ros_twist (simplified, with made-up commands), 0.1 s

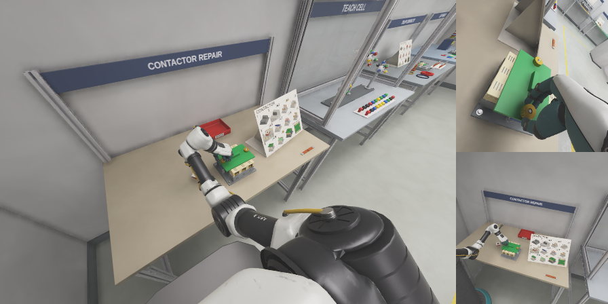R 513 -291 119, 0 0 -100, -12 -99 0, 23, tips 15 27 124, 24 65 126, 6 65 125, -10 40 66, -21 39 60. Base. Head -32 46. Camera 61 -45 709, 59 -36 -72, -52 -85 0

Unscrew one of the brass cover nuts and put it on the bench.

twist: {linear: {x: 0.002, y: -0.001, z: -0.005}, angular: {x: 0.01, y: 0.00, z: 1.47}}
gripper: {position: 0.006}
thumb: {thumb_x: 0.005, thumb_y: 0.062, thumb_z: -0.010}
index: {index_x: 0.000, index_y: -0.027, index_z: -0.005}
middle: {middle_x: 0.000, middle_y: -0.028, middle_z: -0.005}
ring: {ring_x: 0.000, ring_y: 0.000, ring_z: -0.015}
little: {little_x: -0.001, little_y: 0.001, little_z: -0.010}
cmd_vel: {linear: {x: 0.000, y: 0.000}, angular: {z: 0.00}}
head: {pan: 0.00, tilt: 0.00}
